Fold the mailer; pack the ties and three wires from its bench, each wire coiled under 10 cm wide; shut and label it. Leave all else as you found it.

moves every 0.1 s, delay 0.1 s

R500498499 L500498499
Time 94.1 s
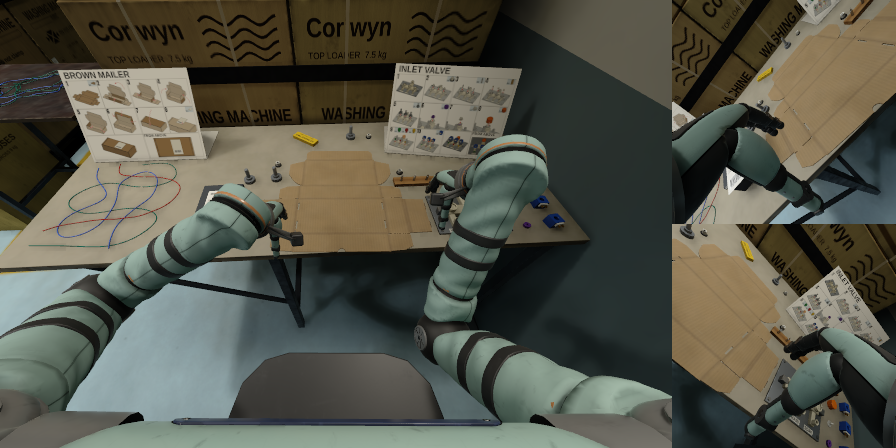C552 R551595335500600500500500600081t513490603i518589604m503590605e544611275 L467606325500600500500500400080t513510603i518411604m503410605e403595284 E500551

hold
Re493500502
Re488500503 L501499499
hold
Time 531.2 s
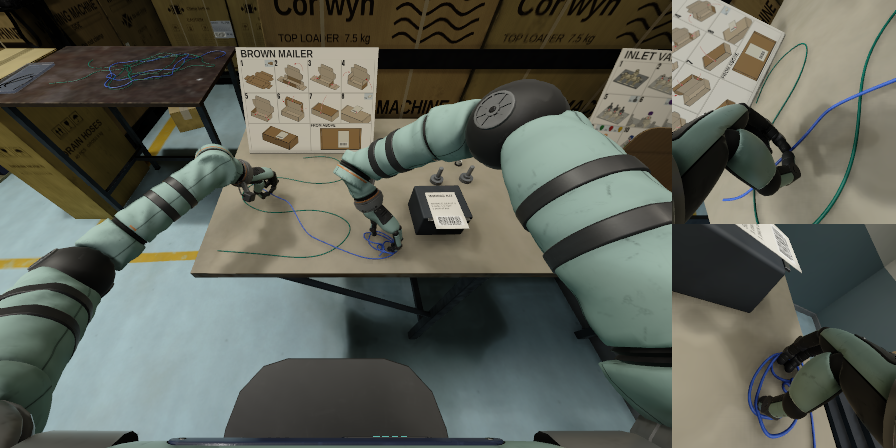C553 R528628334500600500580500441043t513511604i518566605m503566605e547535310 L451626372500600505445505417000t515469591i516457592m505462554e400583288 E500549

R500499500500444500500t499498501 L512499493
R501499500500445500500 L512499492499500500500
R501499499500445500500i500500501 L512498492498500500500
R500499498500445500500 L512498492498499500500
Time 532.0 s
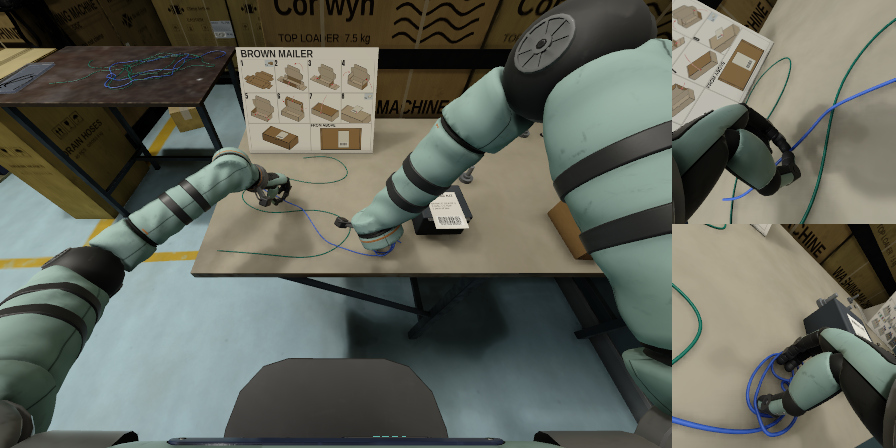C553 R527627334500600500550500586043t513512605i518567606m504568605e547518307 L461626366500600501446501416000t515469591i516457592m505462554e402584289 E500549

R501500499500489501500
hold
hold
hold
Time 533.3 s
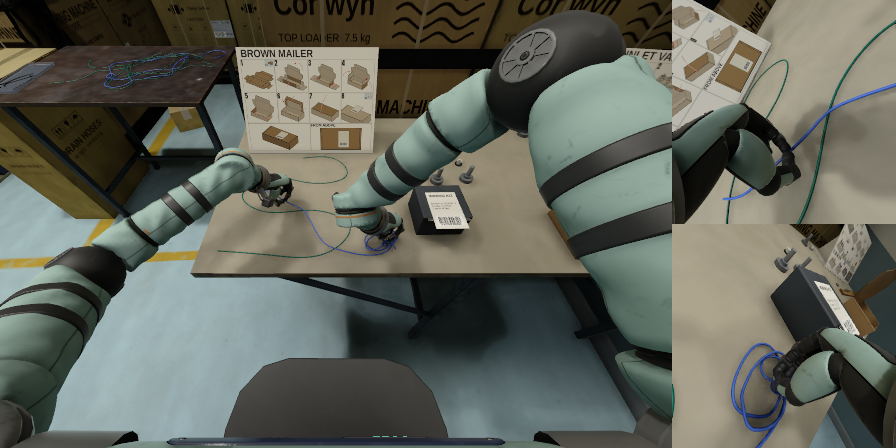C553 R527625334500600500593500536001t514538599i517549602m504555603e545521307 L462626365500600500446500416000t515469591i516457592m505462554e403584289 E500549

R500476500500521500500
R500487500500514500500i500501500
hold
hold
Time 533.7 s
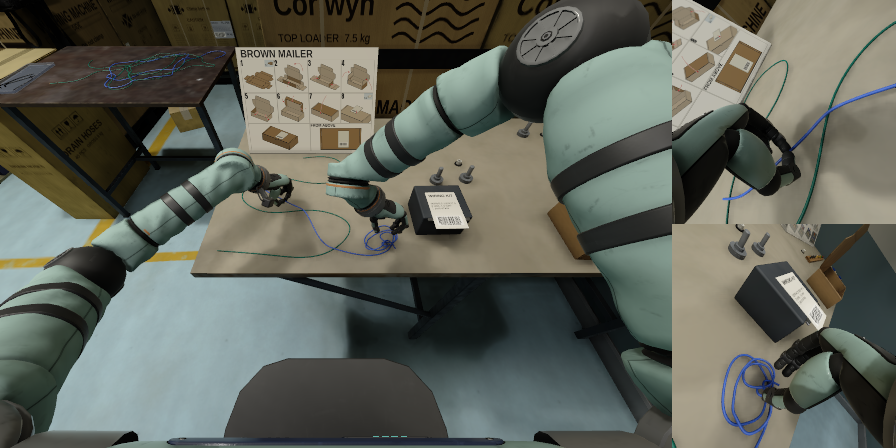C553 R527617335500600500600500507026t513520604i518558606m504559605e546518307 L462626365500600500446500416000t515469591i516457592m505462554e402585289 E500549

R500497500500505500500
R500496500500511500500
R500496500500513500500
R500496500500513500500
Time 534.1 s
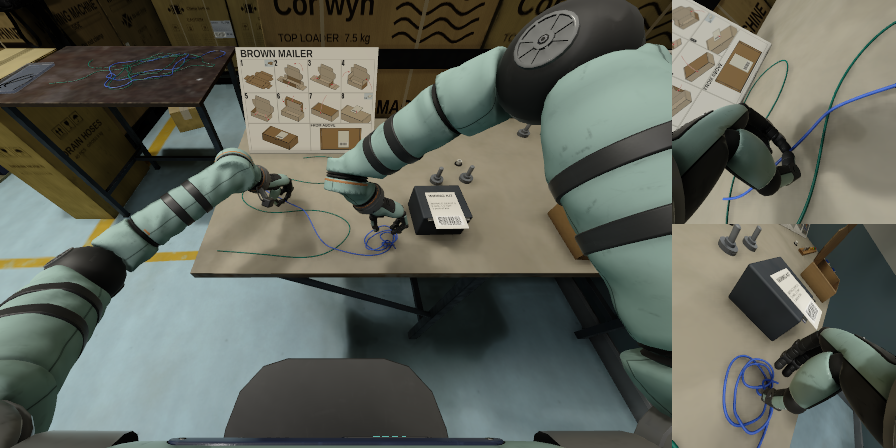C553 R527616335500600500600500499026t513520604i518559605m504559605e546519307 L462626365500600500446500416000t515469591i516457592m505462554e402584289 E500549

R499496501501513500500
R499495501501515500500
R498493501500528500500
R496490503500542500500
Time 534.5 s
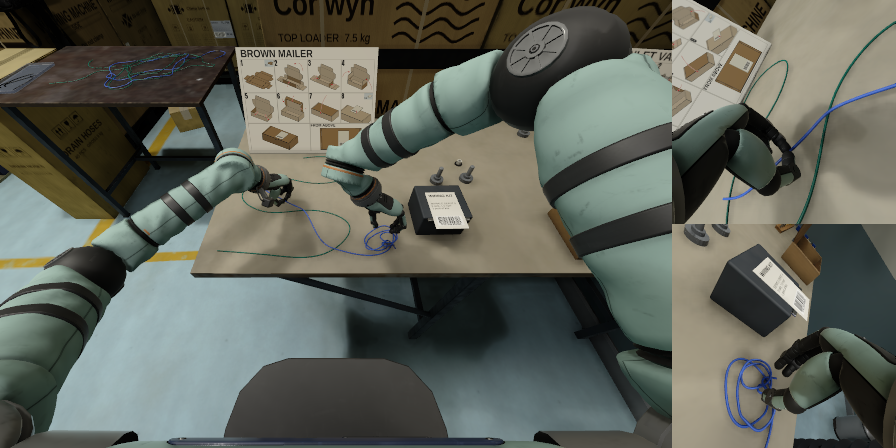C553 R526615336500600500597500477026t513520604i518559605m504559605e545521307 L462626365500600500446500416000t515469591i516457592m505462554e403584289 E500549

R495488504500547500500
R496489504500548501500
R497491503501549501500
R498492501501549500500
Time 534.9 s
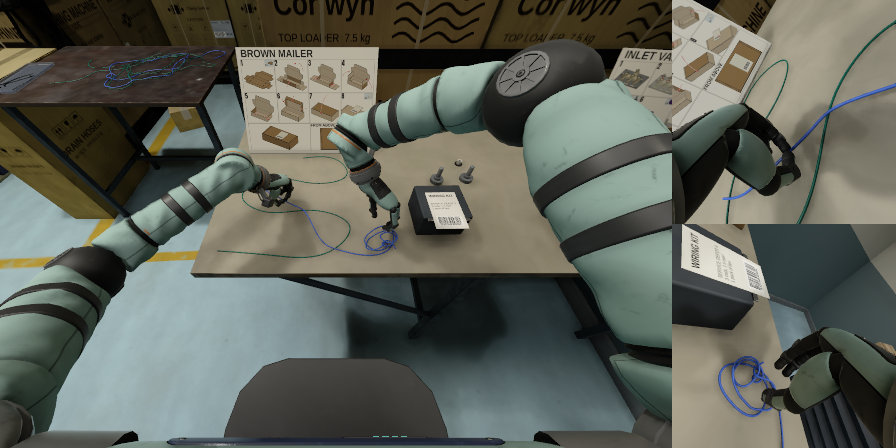C553 R524610338500600500561500421026t513520604i518559605m504559605e548527309 L462626365500600500446500416000t515469591i516457592m505462554e403584289 E500549

R500495500500548500500
R501498499500548501500
R502499498501549501500
R502499498501546501500e537499497
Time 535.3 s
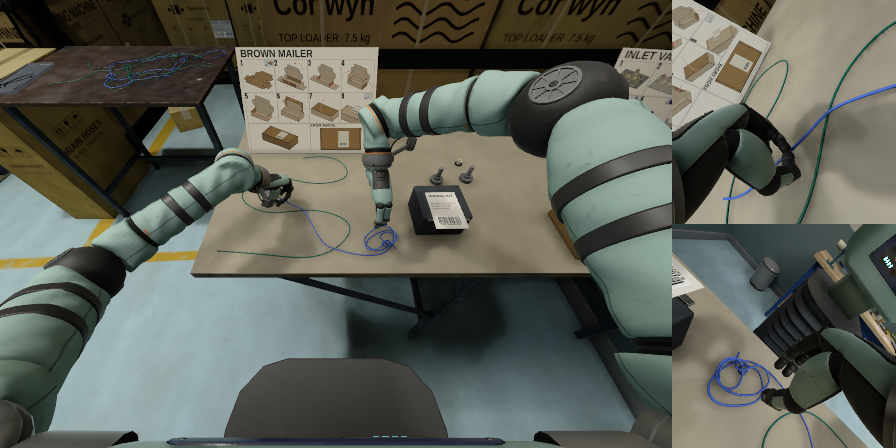C553 R523608338501600500492500400026t513520604i518559605m504559605e559531310 L462626365500600500446500416000t515469591i516457592m505462554e402584289 E500549

R501499498500528501500
R500499498500509501500
hold
hold
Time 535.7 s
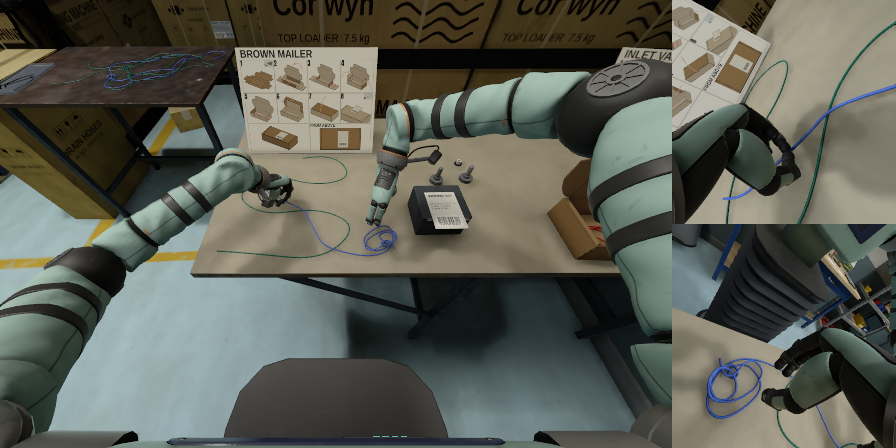C553 R523608338500600500450500413026t513520604i518559605m504559605e569530309 L461626365500600500446500416000t515469591i516457592m505462554e402585289 E500549

R503506496500512500500t500499500i500501500m500501500
R507514493500524500500
R509517492501528501500
R508516493501528501500
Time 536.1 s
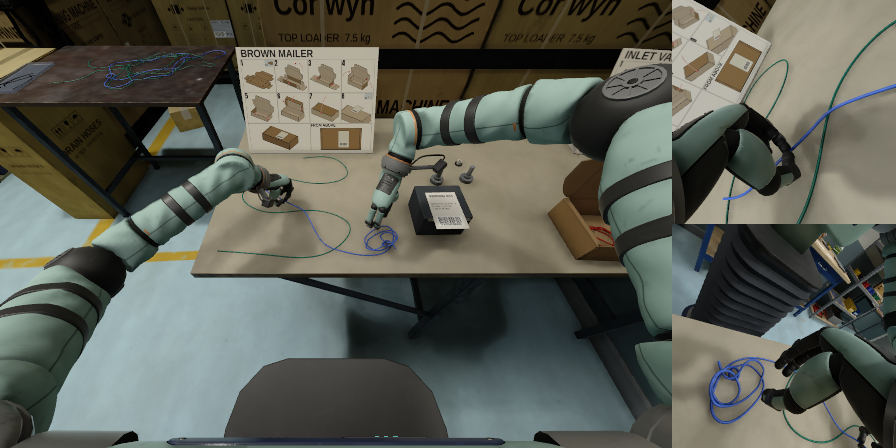C553 R524612337501600500436500424027t513519604i518559605m504559605e575531308 L462627365500600500446500416000t515469591i516457592m505462554e403584289 E500549

R506513494500528500500
R504511495500526500500
R502513497500516500500
R501516498
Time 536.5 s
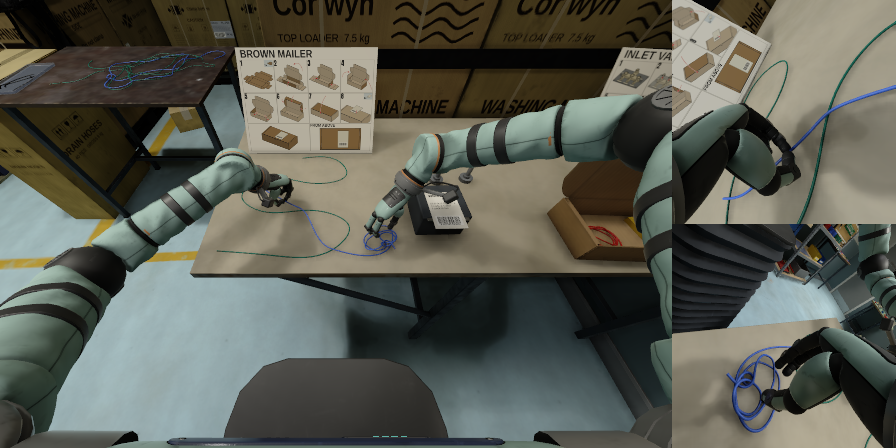C553 R526619335500600500410500456028t513519604i518560605m504560605e586532304 L461626365500600500446500416000t515469591i516457592m505462554e402585289 E500549

R500519498
R500518499501496501500t500497500i500503500m500503500
R501510499501476500500t500493500i500507500m500507500
R501502498500454500500
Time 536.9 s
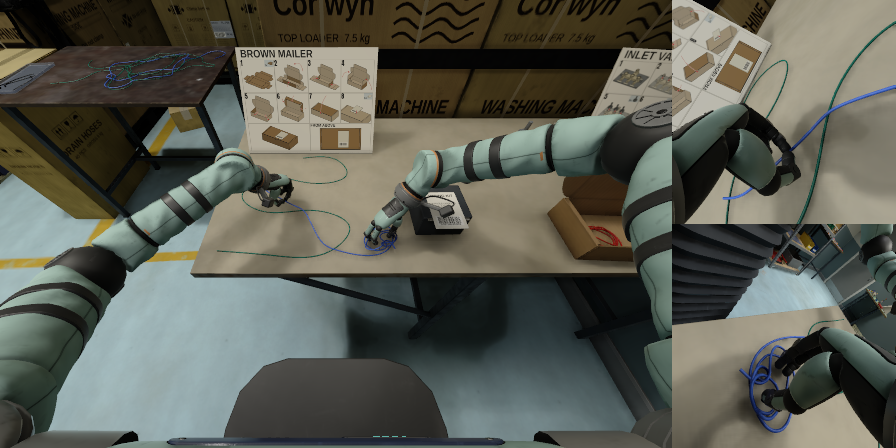C553 R527627335500600500409500459029t512519604i518560605m504560605e586538305 L462626365500600500446500416000t515469591i516457592m505462554e402585289 E500549

R501501498500443499500i500506500m500506500
R500501499500442499500i501504500
R501501498500442499500i501503500m500503500
R501500498501441499500e450497504 L501498498
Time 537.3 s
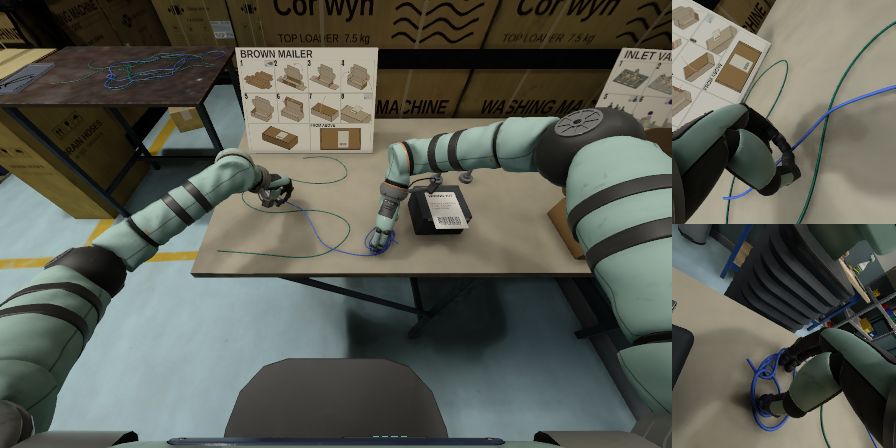C553 R527627335499600500464499407041t513513604i517566605m503567605e569543310 L462627365500600500446500416000t515469591i516457592m505462554e402585289 E500549

R502500498501441499500t499498500 L506498496
R502500499501441498500 L510499493
R502500499500441498500t499498501m500500501 L512499492
R502500499500441499500 L512499492
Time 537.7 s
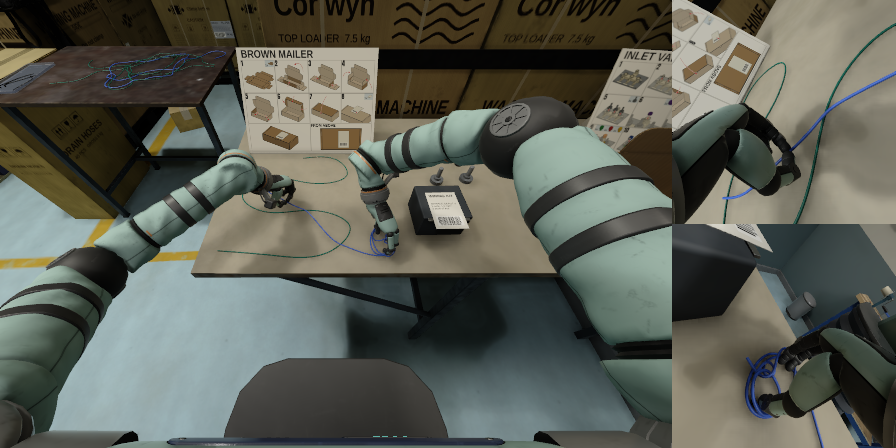C553 R527628335499600500548500413042t513513604i517567605m503568605e552539311 L464627364500600500446500416000t515469591i516457592m505462554e403585289 E500549

R502500499500442500500m500500501 L512499493
R502500499500441499500i501500501m500500501 L513499493
R501500499500441499500 L513499492
R501500499500441499500t496499500 L512499492
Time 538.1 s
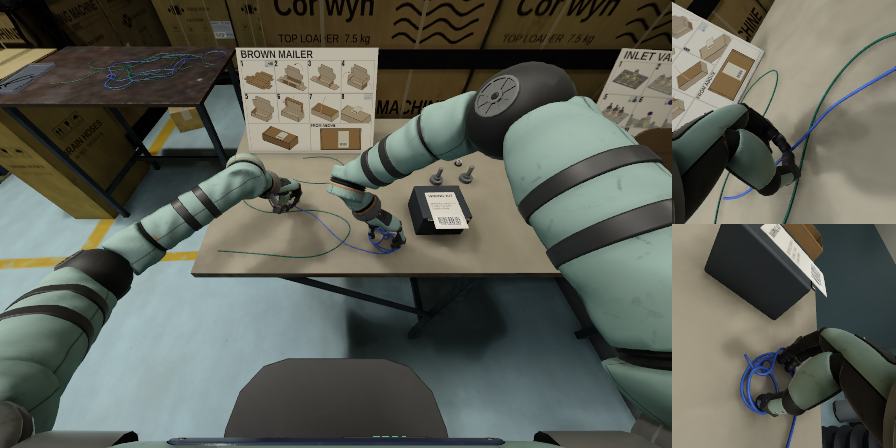C553 R528628335500600500598500482042t515512605i518568605m503567605e544530309 L469627361500600500446500416000t515469591i516457592m505462554e405586289 E500549

R501500499500441499500e504480495 L512499492
R501500498500441500500t496499499i500500499e519489500 L512499493
R501500498500442500500i499500499m501501500 L512500493
R501500498500449500500t498502500i499496500m500497500 L512499492
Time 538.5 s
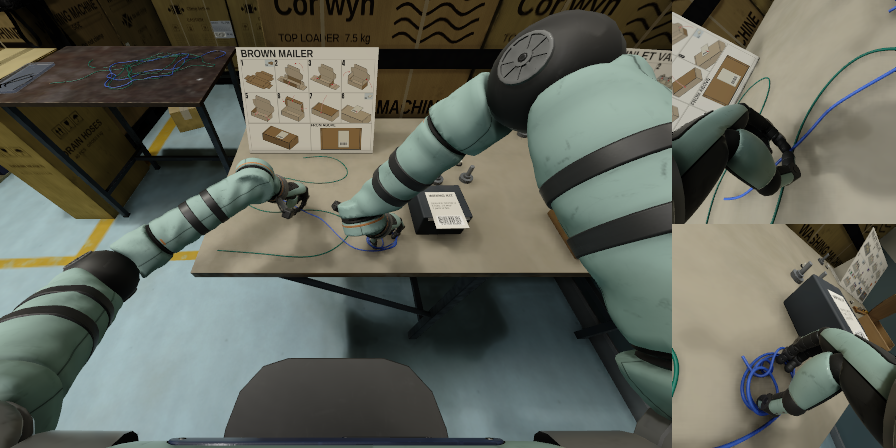C553 R528628335500600500576500564042t513512605i519567606m503567606e547521308 L474627358500600500446500416000t515469591i516457592m505462554e407588289 E500549

R501500498500487500500t501506500i499496500m500498500 L507499494
R500499499500528500500t502518497i500489498m500494498
R499497500500545500500t504529492i500482495m500490497
R499495499500546500500t504529490i500481495m500488497
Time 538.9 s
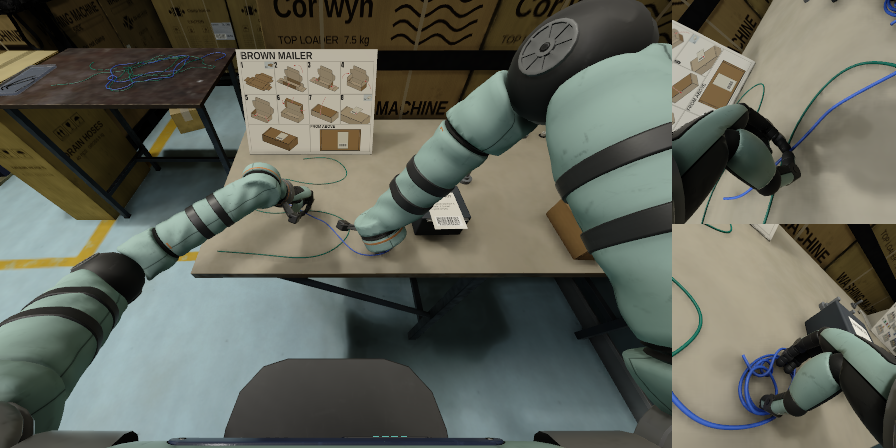C553 R527628335500600500561500579033t512517604i518562605m503564605e547520308 L476628357500600500446500416000t515469591i516457592m505462554e407589289 E500549

R501490498500539500500i499486496m500490498
R501485498500532500500t498483506i500510504m500502503e502504502
R501478498500525500500t498480507m500506503
R501473499500521500500
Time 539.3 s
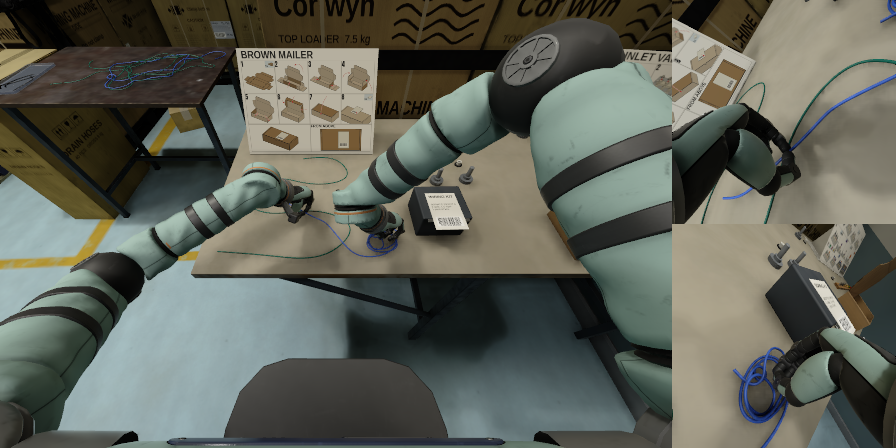C553 R527624334500600500595500530000t514539599i517548602m503553603e547523308 L476628356500600500446500416000t515469591i516457592m505462554e407589289 E500549

R500480501500517500500
R499493500500509500500i500501500
L501499499
R501499499
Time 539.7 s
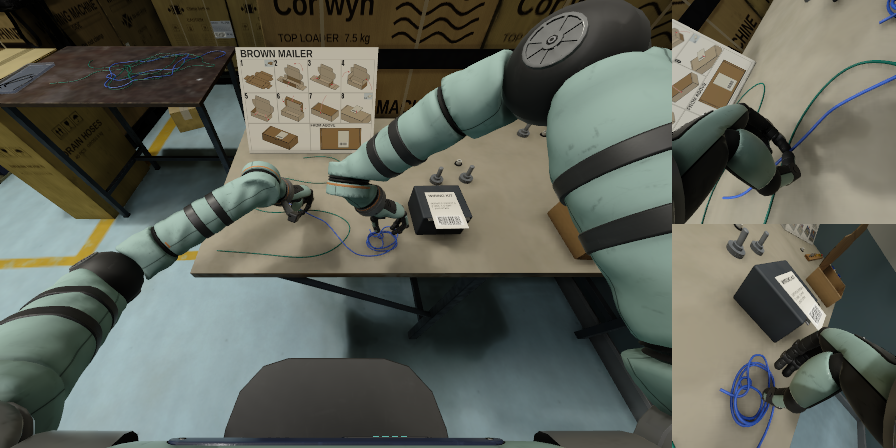C553 R527617335500600500600500506025t512521604i518559606m503559605e548520307 L476627356500600500446500416000t515469591i516457592m505462554e407588289 E500549

R501498499500501500500
R500497499500505500500
R499496500500510500500 L501499499
R499496500500512500500
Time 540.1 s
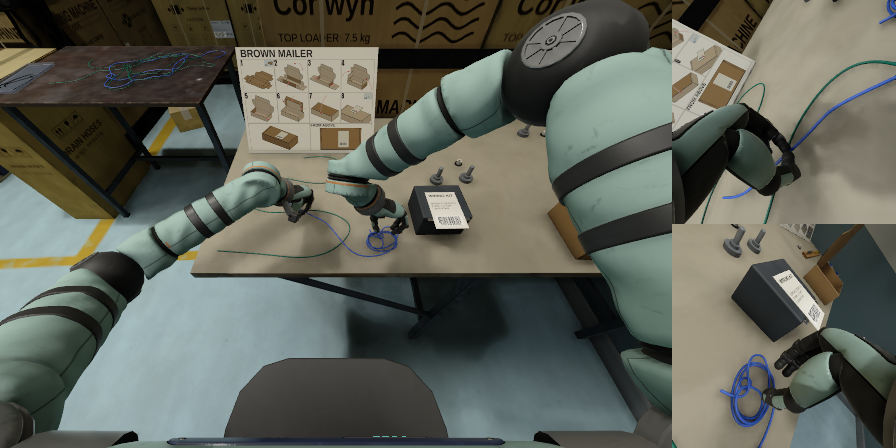C553 R527616335500600500600500503026t512520604i518558605m503559605e547520307 L476627356500600500446500416000t515469591i516457592m505462554e407589289 E500549

R500496500500512500500 L500499499
R500496500500513500500 L500499499
R499496501501515500500
R498493502501526500500
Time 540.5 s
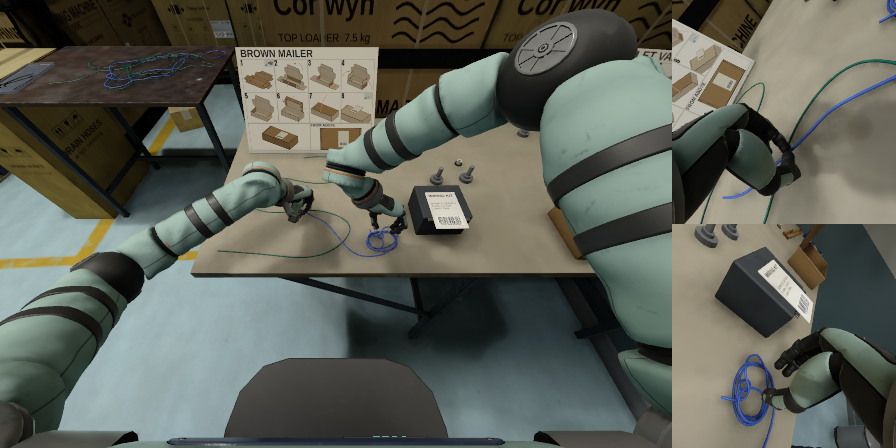C553 R526615335500600500599500484026t512520604i518558605m503559605e547522308 L476628356500600500446500416000t515469591i516457592m505462554e407589289 E500549

R496489503500540500500
R495488504500547500500
R495489504500548500500
R496490503500548501500
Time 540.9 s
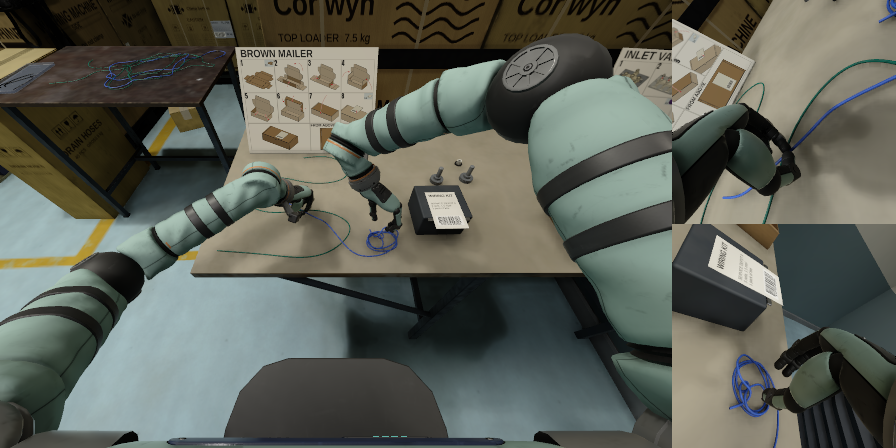C553 R524611337500600500576500435026t512520604i518558605m503559605e548526309 L476628356500600500446500416000t515469591i516457592m505462554e408589289 E500549

R497492502501548501500
R500496500501549500500
R501498499500549500500
R501499498500548501500
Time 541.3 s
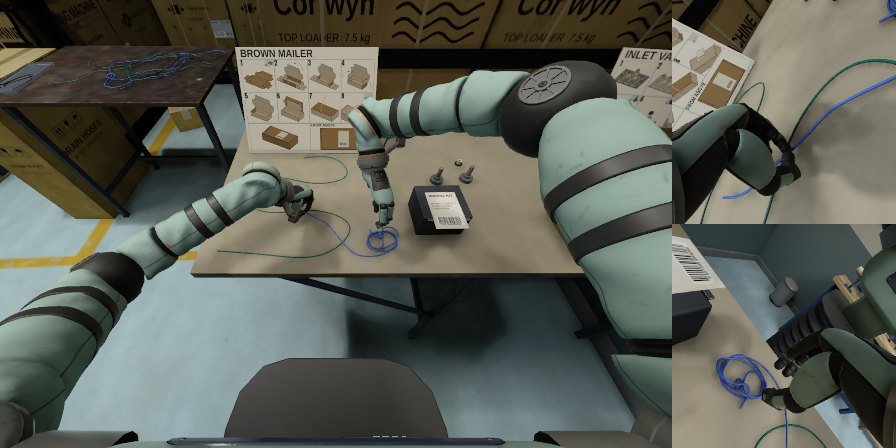C553 R523608338501600500512500401026t512520604i518558605m503559605e556532310 L476628356500600500446500416000t515469591i516457592m505462554e407589289 E500549

R501499498501546501500
R501499498500530501500
R501498498500511501500
hold
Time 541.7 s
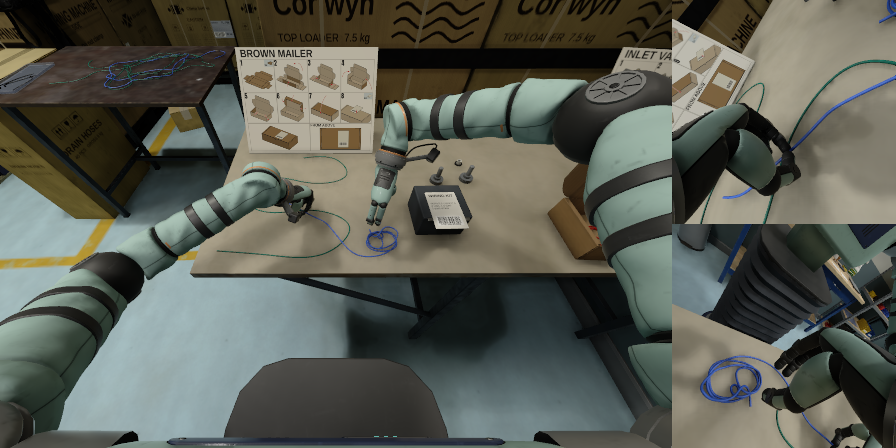C553 R522608338501600500452500412026t512520604i518558605m503559605e571533309 L476628356500600500446500416000t515469591i516457592m505462554e407589289 E500549

hold
hold
hold
L499501496t501494497i502507496
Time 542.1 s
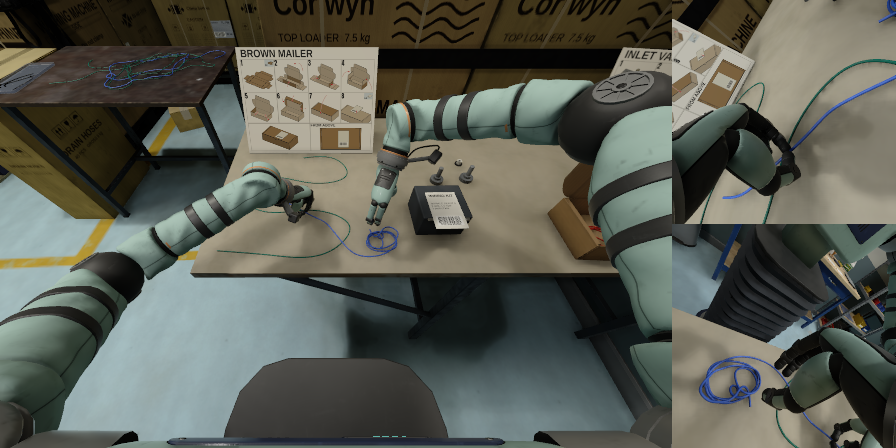C553 R523608338500600500450500413026t512520604i518558605m503559605e572533309 L476628356500600500446500416000t515469591i516457592m505462554e407589289 E500549

L498503494t501491495i502509494m500500501
L498502496t501496497i501503496m500500502
Lt500504499i499493499m500502504
Lt499510500i498486500m500502505
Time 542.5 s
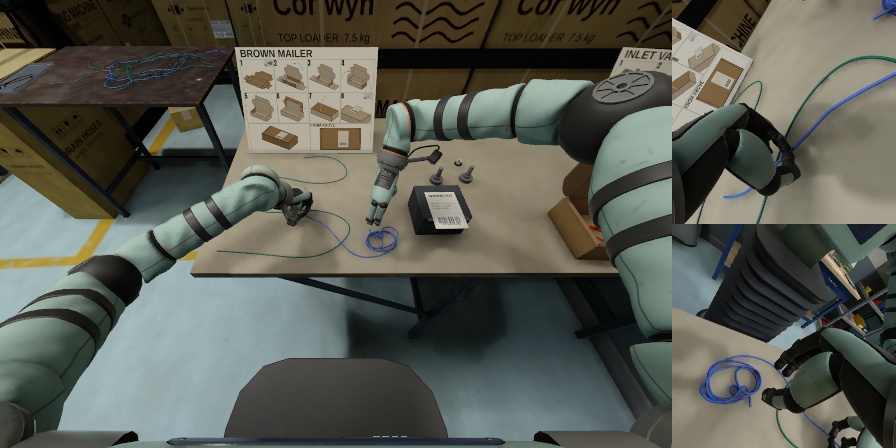C553 R523608338500600500451500413026t512520604i518558605m503559605e572533309 L476629355500600500446500416000t515469591i516457592m505462555e406589288 E500549

Lt499511501i498485500m500500506
hold
Lt500503500i499496500m500499503
hold
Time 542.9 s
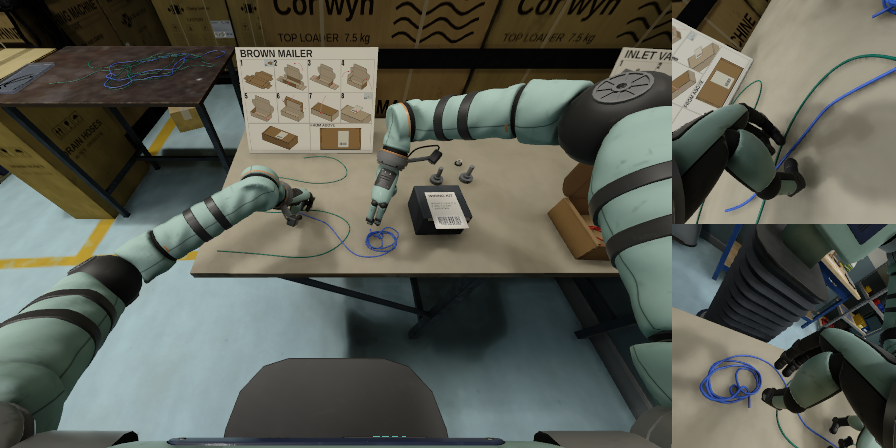C553 R523608338500600500451500413026t512520604i518558605m503559605e572533309 L476629355500600500446500416013t514478591i514443591m505463561e406589288 E500549

L500497498
L500489498
L500480497
L500472490
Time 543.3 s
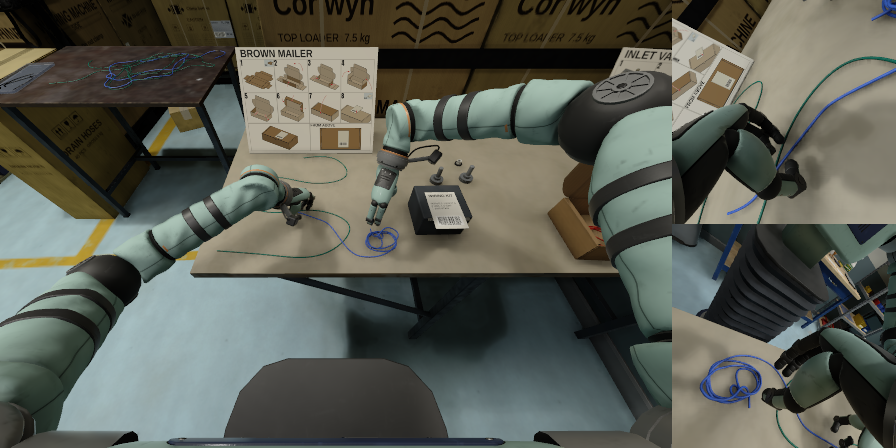C553 R523608338500600500451500413026t512520604i518558605m503559605e572533309 L476627355500600500446500416014t514479590i514442591m505463562e406589288 E500549

L501469483
L501479486
R500499498
hold
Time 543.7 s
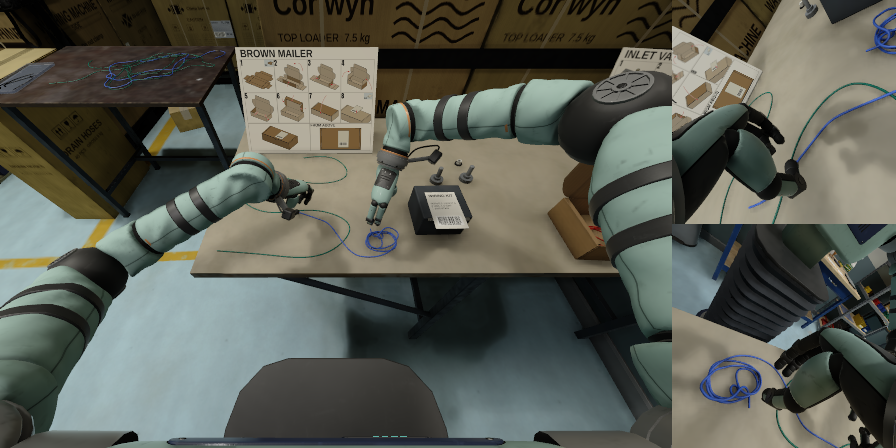C553 R523608338500600500451500413026t512520604i518558605m503559605e572533309 L476617350500600500446500416014t514479590i514442591m505463562e403585289 E500549

L500499499
hold
Lt500502504i500497505m500500504
Lt500510511i500487512m499499517
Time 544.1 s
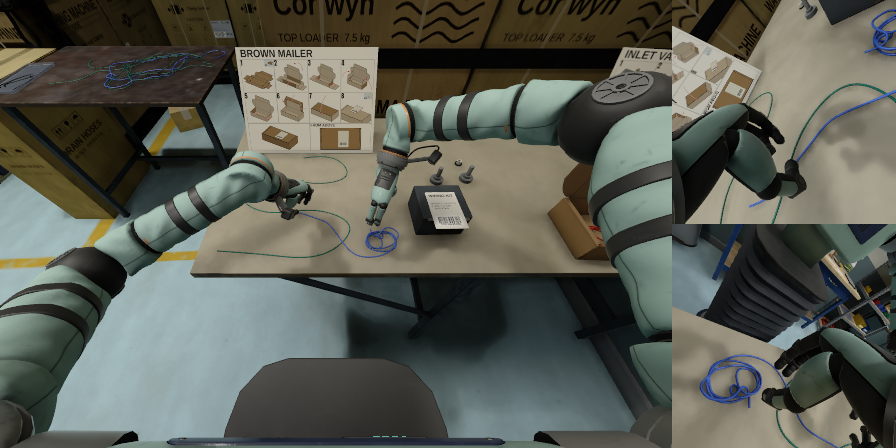C553 R523608338500600500451500413026t512520604i518558605m503559605e572533309 L476617350500600500446500416014t514479590i514442591m505463562e402585289 E500549

Lt500520514i501476513m498482535
Lt500525510i503474507m498454538
Lt499522503i504483501m499454525
Li503493499m500467508
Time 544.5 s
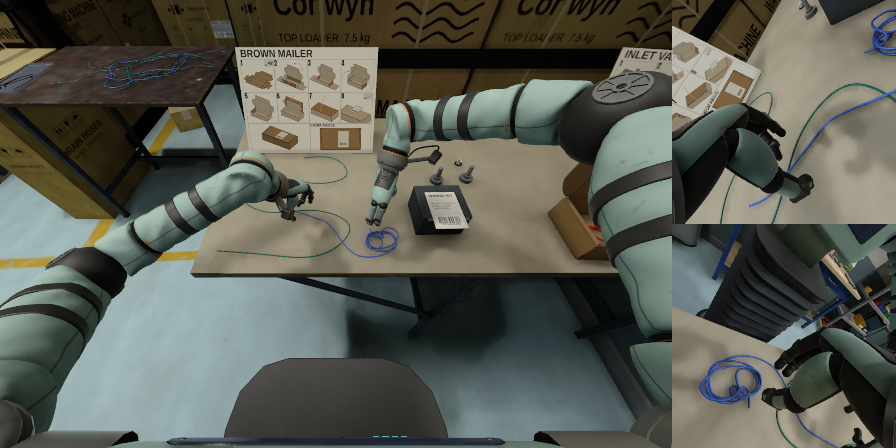C553 R523608338500600500451500413026t512520604i518558605m503559605e572533309 L476617350500600500446500416051t514497605i515418605m504448597e402585289 E500549

Lm500482500
Lt499503499
hold
L501498498t500494501i500502501m500503500
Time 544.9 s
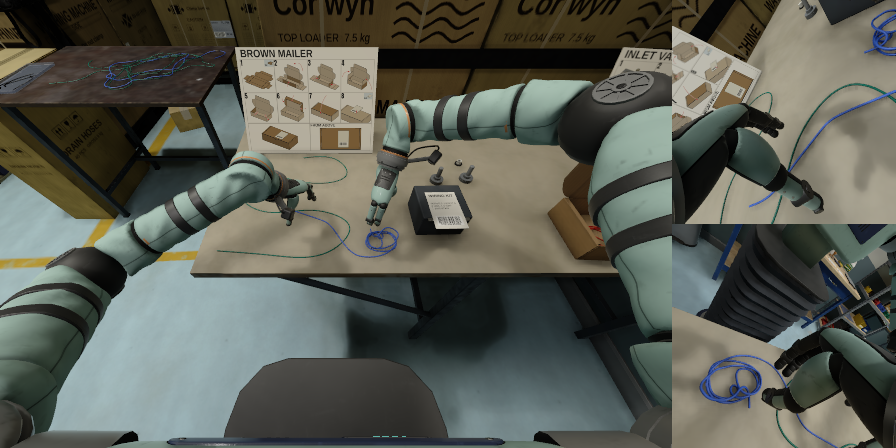C553 R523608338500600500451500413026t512520604i518558605m503559605e572533309 L476617350500600500446500416080t513510604i517411604m503412606e403585289 E500549

L505498495500498495500t500489501i500508501m500510500
L510497491500496490500t500488501i500512501m500512500
L511497488499495488500t500488500i500512500m500511500
L511498488499495488500t500489500i500511500m500512500
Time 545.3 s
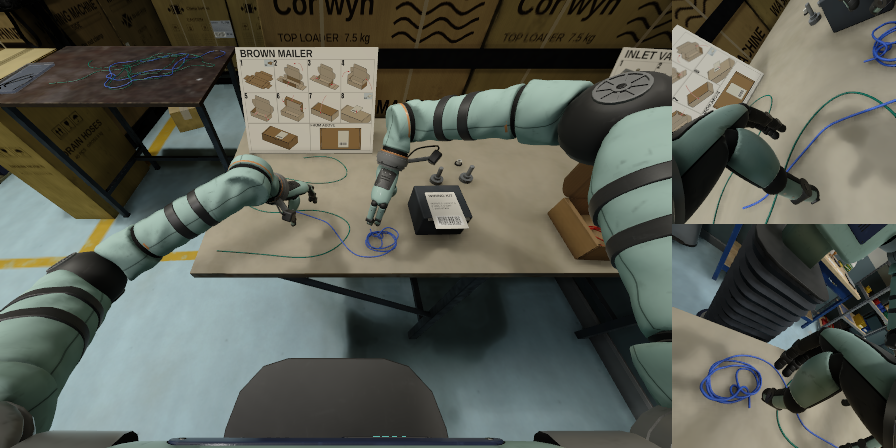C553 R523608338500600500451500413026t512520604i518558605m503559605e572533309 L478616348508600500448504415069t513501605i517419606m503419605e402587287 E500549

L512498488499495488500t500488500i500511500m500512500
L512498488499495487500t500487500i500512500m500512500
L512499488499495487500t500493500i500511500m500511500
L512499488499495488500i500505500m500505500
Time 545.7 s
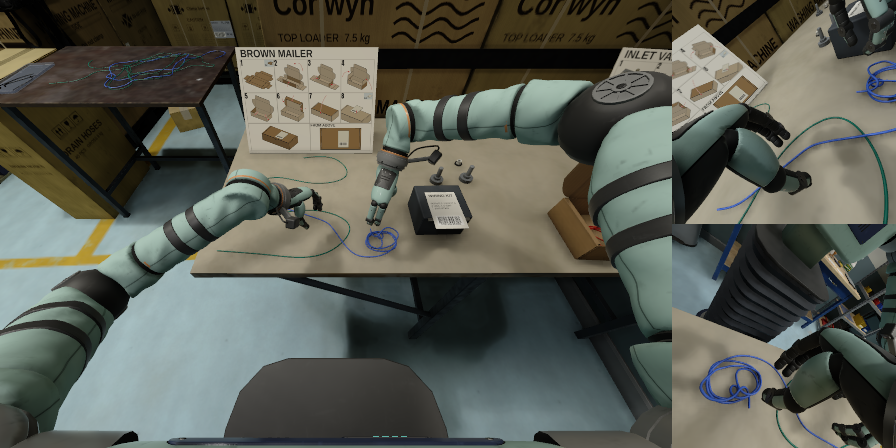C553 R523608338500600500451500413026t512520604i518558605m503559605e572533309 L484616343526597499456511411041t513487605i517433606m503433606e402593282 E500549

L512499488499495488500t500497500i500504500m500504500
L512498488499495488500t500494499i500505499m500502499
L511498488499495488500t500499500i500502500m500502500
L511499488500495488500t500496499i500503499m500502499
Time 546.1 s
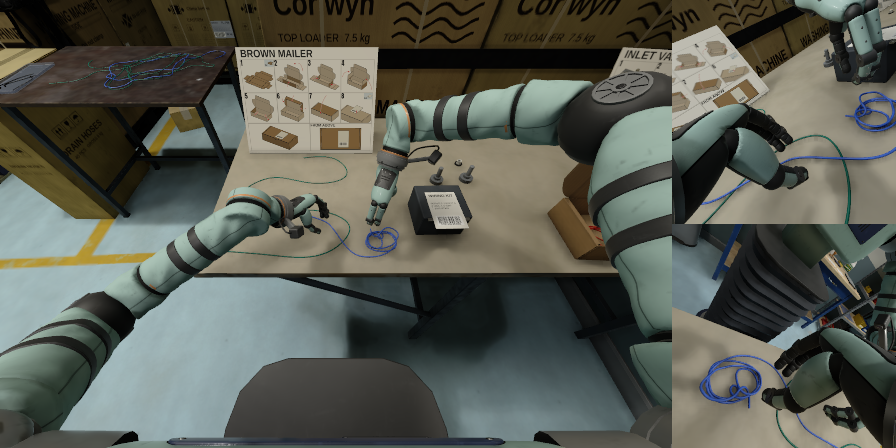C553 R523608338500600500451500413026t512520604i518558605m503559605e572533309 L489616338544590500466517407029t513482605i517440605m503440605e404600275 E500549

L512499488500495487500t500501500i500499500m500500501
L512498488499495487500m500499500
L512499488499495488500m500499500
R501500499500502500500t500499500i500501500m500501500 L513500488499495488500
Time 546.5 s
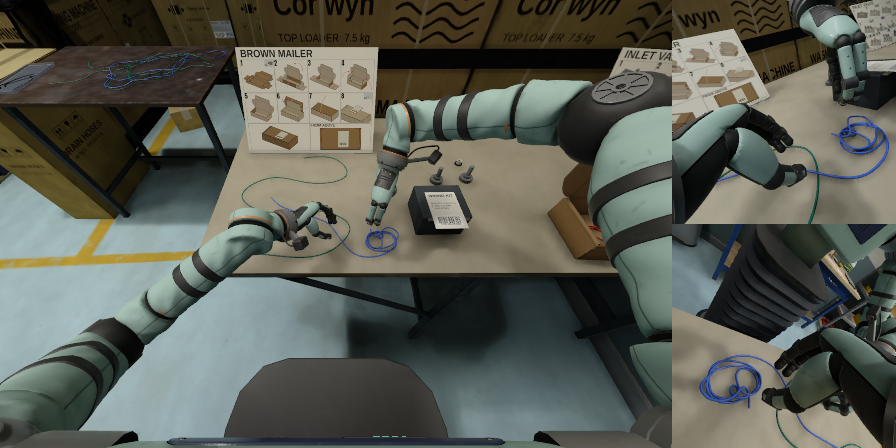C553 R523608338500600500451500413026t512520604i518558605m503559605e572533309 L495615334560580504477521405027t513480604i517442605m503440605e407607267 E500549

R503506496500511500500e509501498 L513500488499495488500
R505513493500521500500 L513501488499495488500
R507516492500525500500 L514503488499495488500
R508516493500526501500 L515506489500496489500
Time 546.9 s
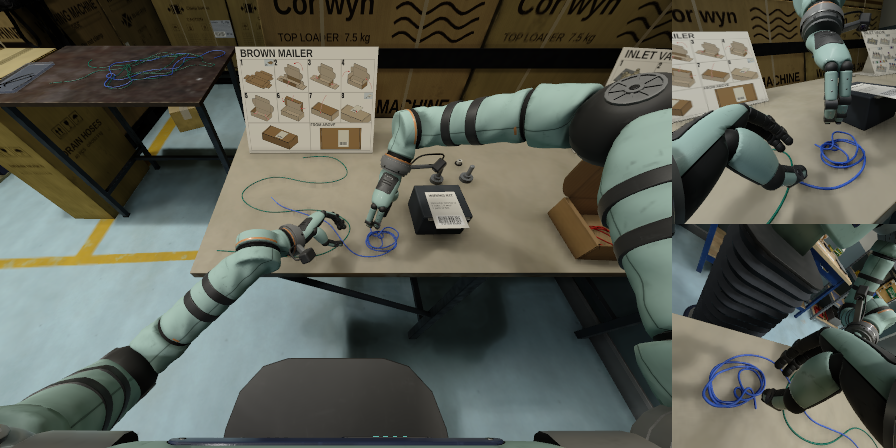C553 R524612337501600500437500422027t512520604i518559605m503560605e576533308 L501615329573568507489523403028t513481604i517441605m503440605e413615257 E500549

R506513494501526501500 L516516492500498494500
R504511495501524500500 L516524496500499498500
R502513497500515500500 L510520498
R500517498 L502512499
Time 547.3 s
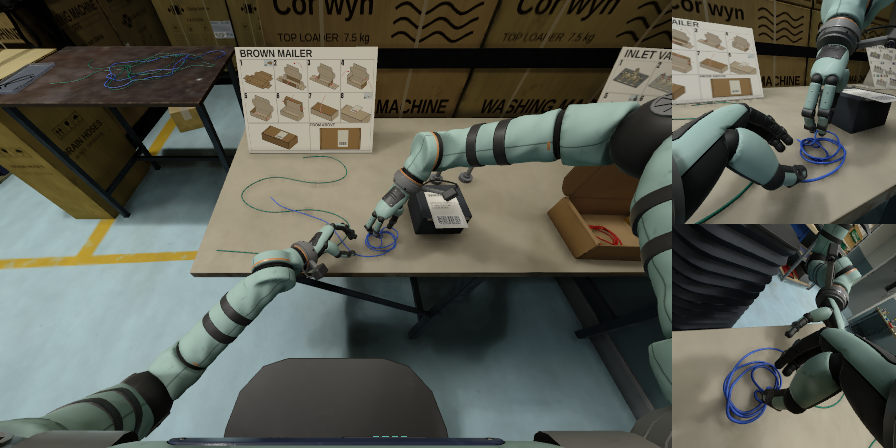C553 R526618335500600500412500452027t512520604i518559605m503560605e586535305 L508622326579560510495523403028t513481604i517441605m503440605e420620249 E500549

R499519499 L499508499
R499518499500496500500t500497500i500502500m500502500 L499506499
R500510499501476500500t500492500i500507500m500507500
R501502498501454500500
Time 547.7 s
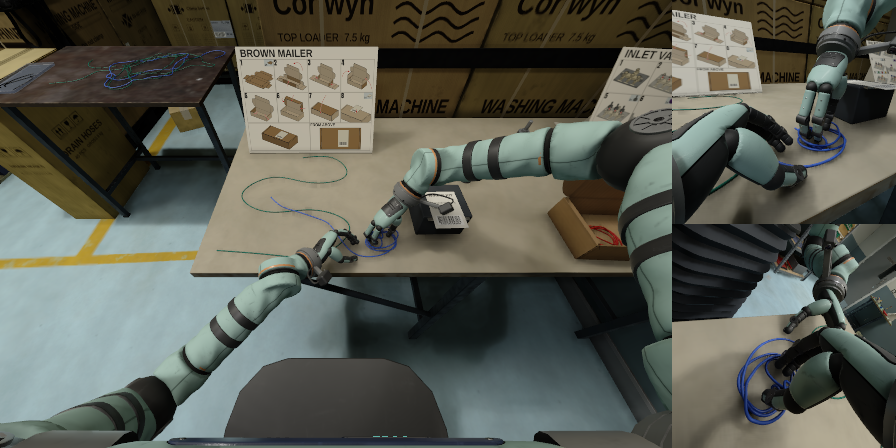C553 R526627335500600499411500454028t512519604i518560605m503560605e586541305 L509626326579560510495523403028t514481604i517441605m503440605e421620248 E500549

R501501498500444500500i500507500m500506500 L500500500t498501500
R501501499500442499500i501505500m500504500
R501501499500443498500t500498500i501504500m500503500
R501500499500442498500i501504500m500503500
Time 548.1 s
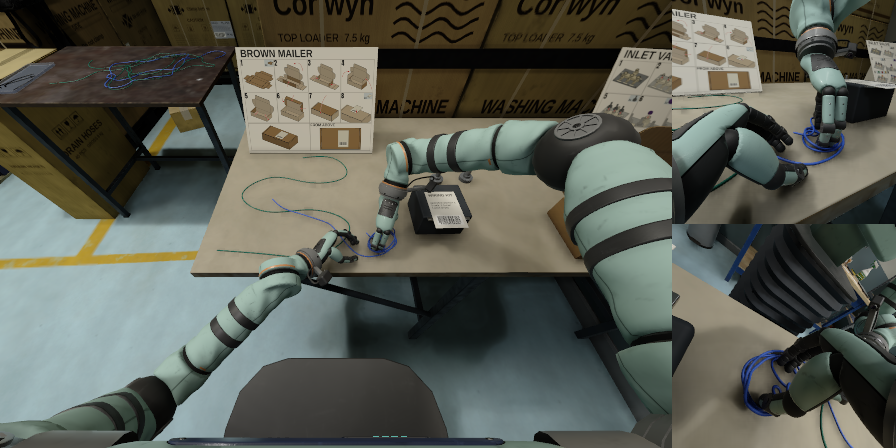C553 R527627335499600500468500405040t513514604i517566605m503566605e569544311 L509627326579560510495523403027t515480604i517441605m503440605e421620248 E500549

R501500499501442499500t499497500e456489501 Lt496501500
R501500499501442499500
R502500499500442499500 Lt496502501
R502500500500442499500t499496501i501501501m500501501 Lt495502501
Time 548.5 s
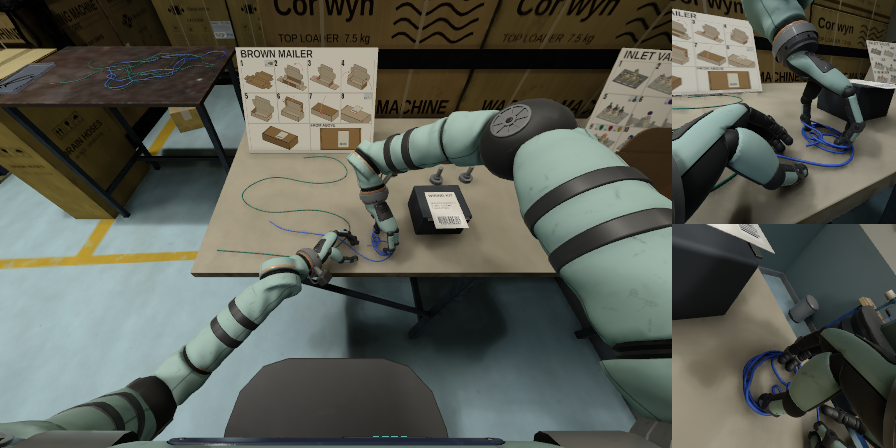C553 R527628335499600500551501414042t513513604i517568605m503568605e552540312 L509627326579560510495523403027t514480604i517441605m503440605e421620248 E500549

R501499500500442499500
R501500500500442499500m501500501
R501500499500442500500i501500500 Lt494502500
R500500499500442500500t497496500 Lt494503500
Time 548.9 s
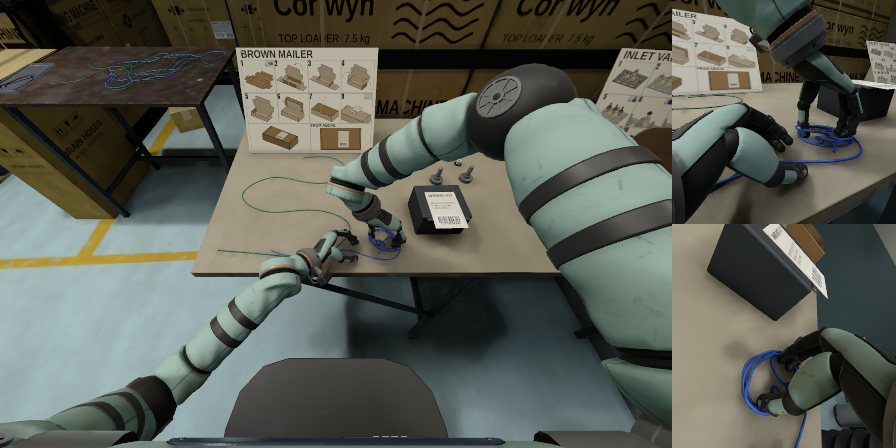C553 R528627335500600500599500483042t515513605i518568606m503567605e545530310 L509627327579560510495523403027t514480605i517441605m503440605e421620249 E500549

R500500499500442499500t496497500i501500500
R500500499500442499500e513485498
R501500498500442500500t496497499 Lt494503499
R501500498500446500500t496497499i499500500m499501500
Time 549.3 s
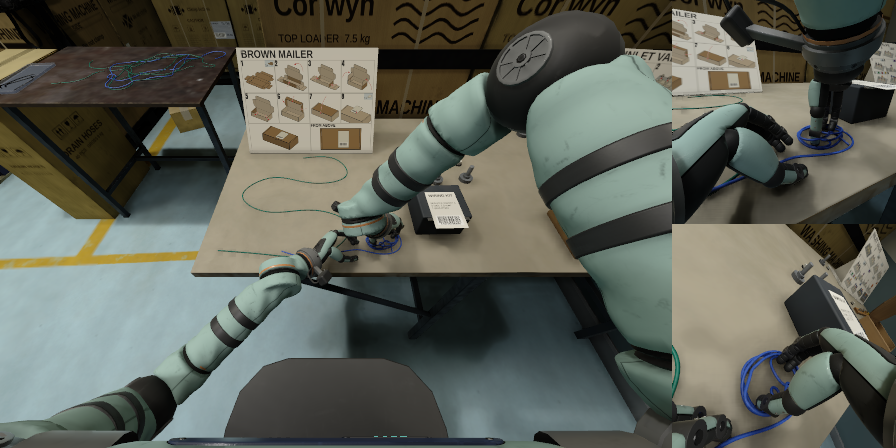C553 R528628335500600500576500565043t514512605i519567606m504567606e546521308 L509627327579560510495523403027t514480605i517441605m503440605e421620249 E500549

R501500497500467500500 Lt493503499
R500500498500488500500
Rt499498500
Ri500501500
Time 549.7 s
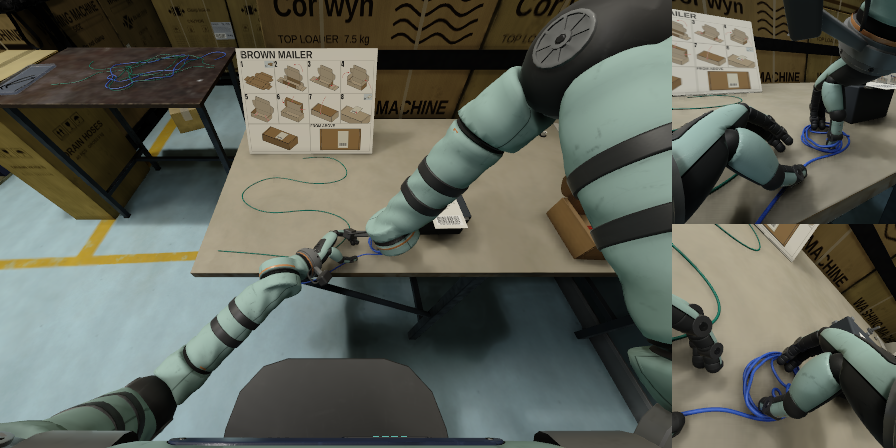C553 R527628335500600500534500594043t511511604i518566606m503567605e550518308 L509627327579560510495523403027t513481604i517441605m503440605e421620249 E500549

R500500499500504500500t501501500i500497500m500498500
R500499499500521500500t502505500
R500498500500540501500t503517498i500489498m500494499 Lt493503500
R500497500500547501500t503528494i500483496m500491498
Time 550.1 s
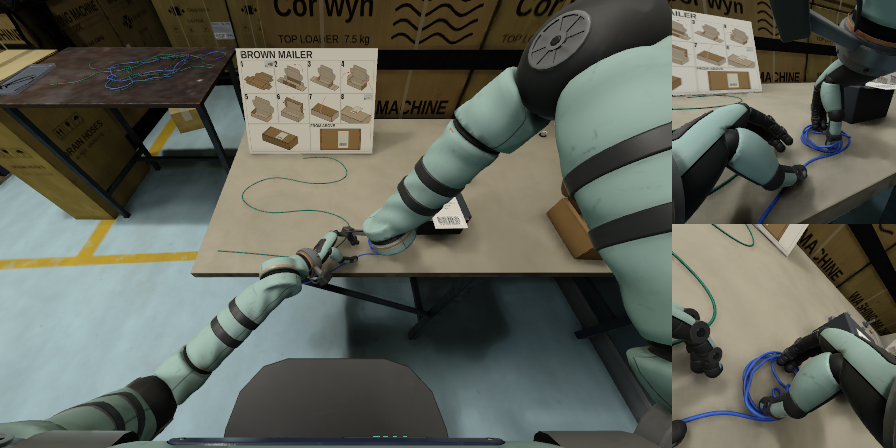C553 R527628335500600500546500589040t511512604i518564605m503566605e549518308 L509627327579560510495523403027t513481604i517441605m503440605e421620249 E500549

R500494499500546500500t503529491i500481495m500489497
R500490499500540499500t502521492i499485496m500489498
R500486499500532500500t499487505i500508503m500503502
R500478499500524500500t499480507i500511504m500504503
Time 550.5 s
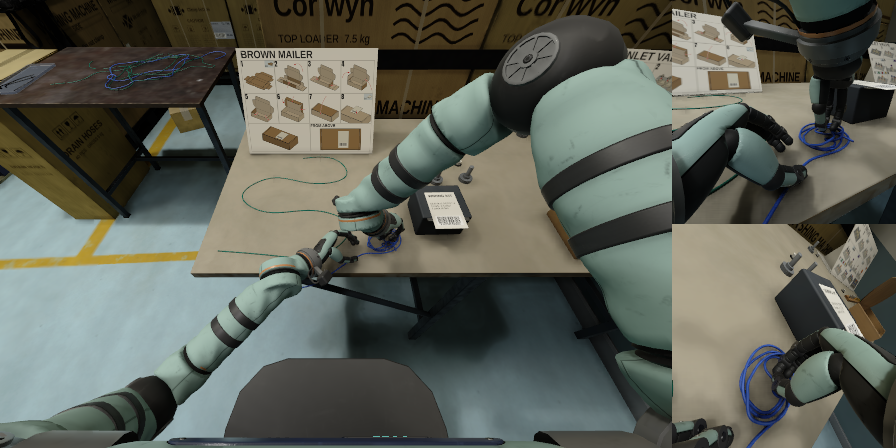C553 R528626335500600500591500541000t514540598i517547602m503554603e546522308 L509627327579560510495523403028t513481604i517441605m503440605e421620248 E500549

R500473499500521500500m500505502
R499480500500519500500
R499492501500511500500
Lt492503500
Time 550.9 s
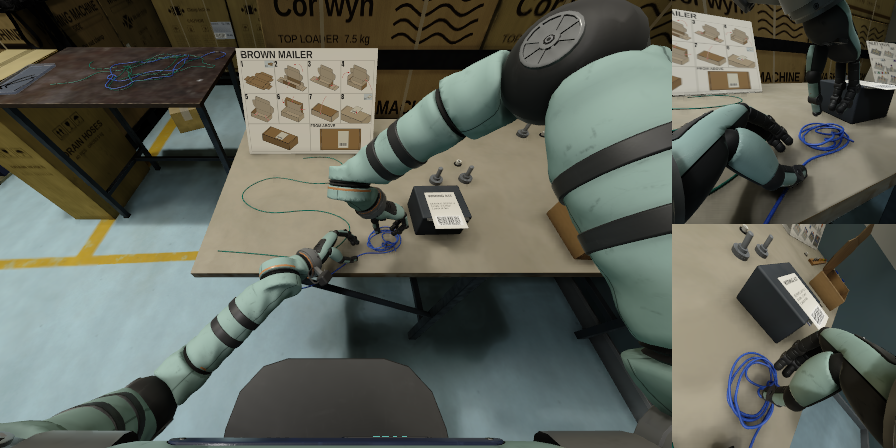C553 R527617335500600500600500508024t513521605i517558606m503558605e547519308 L509627327579560510495523403027t513481604i517441605m503440605e421620249 E500549

hold
R500499499500500500500 L500499499500500500500
Lt492503500
hold
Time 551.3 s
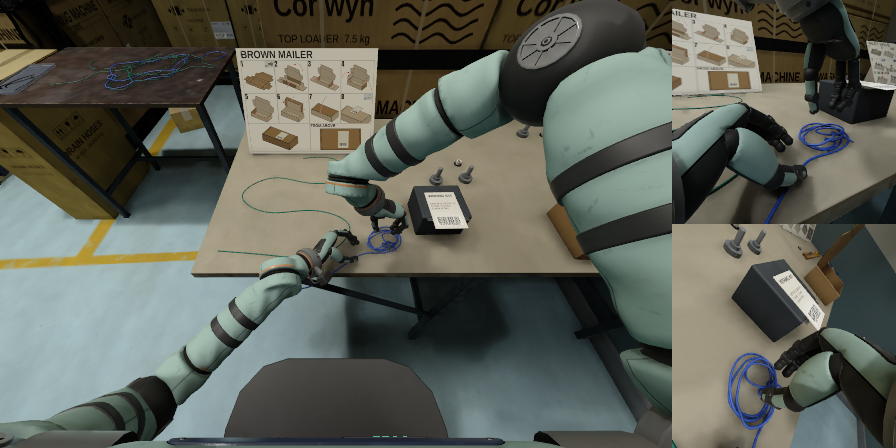C553 R527617335500600500600500505026t513520605i517558606m503558605e547520307 L509627326579560510495523403028t512481604i517441605m503440605e421620248 E500549

hold
Lt494503500
hold
R500497500500506500500
R499495501500514500500
R498495501500518500500
